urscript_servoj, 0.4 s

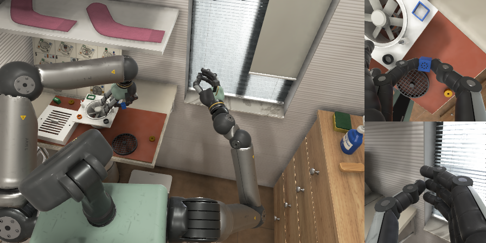R joints 19 37 9 129 -37 -32 149, 635 -261 230, 95 30 10, 30 -95 7, 0, tips 0 -8 145, 23 2 146, 0 7 147, -23 2 146. L joints 144 -1 -130 90 -63 43 -75, 559 52 136, 18 19 -96, 41 -90 -10, 12, tips 0 16 145, 23 -78 145, 0 -14 146, -23 -77 145. Torso joints 565. Base. Camera -184 -181 944, 63 -1 -77, 2 -100 2
servoj([0.3271, 0.6432, 0.1606, 2.2598, -0.6503, -0.5627, 2.5959]) # right
rq_move(255) # right
set_thumb([0.000, -0.008, 0.145]) # right
set_index([0.023, 0.002, 0.146]) # right
set_middle([0.000, 0.007, 0.147]) # right
set_ring([-0.023, 0.002, 0.146]) # right
servoj([2.5213, -0.0182, -2.2738, 1.5770, -1.1045, 0.7431, -1.3163]) # left
rq_move(230) # left
set_thumb([0.000, 0.016, 0.145]) # left
set_index([0.023, -0.078, 0.145]) # left
set_middle([0.000, -0.014, 0.146]) # left
set_ring([-0.023, -0.077, 0.145]) # left
set_torso([0.565])
set_base([0.000, 0.000, 0.0000])

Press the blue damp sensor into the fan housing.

servoj([0.3249, 0.6436, 0.1627, 2.2600, -0.6499, -0.5612, 2.5960]) # right
set_thumb([0.000, -0.005, 0.144]) # right
set_middle([0.000, 0.003, 0.146]) # right
servoj([2.4343, 0.1402, -2.2456, 1.6091, -1.1220, 0.4649, -1.8612]) # left
rq_move(254) # left
set_thumb([0.000, 0.001, 0.139]) # left
set_middle([0.000, 0.008, 0.136]) # left
set_ring([-0.023, -0.077, 0.146]) # left
set_base([0.000, 0.000, -0.0003])
